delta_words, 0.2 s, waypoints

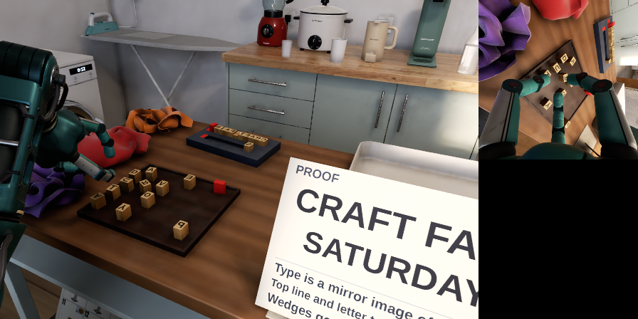R -249 314 558, 35 75 56, 91 -41 -2, 32, tips 0 -24 153, 22 12 153, -21 12 152. Base. Camera 406, 1 47 88, 100 -2 0

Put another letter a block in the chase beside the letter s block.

R left 20 down 9 near 24 tipnear 4 cw 8 tipleft 8 open 1t500500500i500500500m500500500 B500500500
